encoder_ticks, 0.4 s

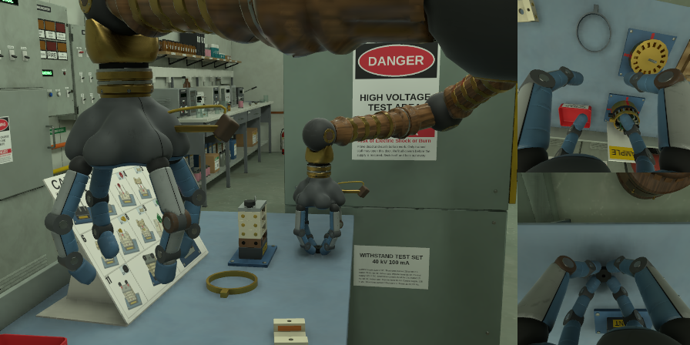R joints 58 67 -104 113 63 -87 -1, 582 -235 858, 0 0 -100, 51 86 0, 22, tips 0 -20 178, 20 0 178, -1 21 178, -21 0 177. L joints 87 84 -86 113 86 -96 4, 538 541 1079, 0 0 -100, -93 37 0, 99, tips 0 59 179, 60 0 179, 0 -59 179, -59 0 179. Torso joints 388. Camera 154 1022 1274, 42 -89 -17, -91 -42 -2
2711,2806,869,3333,2763,1054,2037,22,0,-20,178,20,0,178,-1,21,178,-21,0,177,3034,3009,1069,3335,3031,959,2094,99,0,59,179,60,0,179,0,-59,179,-59,0,179,388

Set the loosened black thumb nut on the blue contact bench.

2712,2805,869,3333,2763,1053,2042,24,0,-21,178,21,0,178,-1,22,178,-23,0,178,3034,3009,1069,3335,3031,959,2094,99,0,59,179,60,0,179,0,-60,179,-60,0,179,388
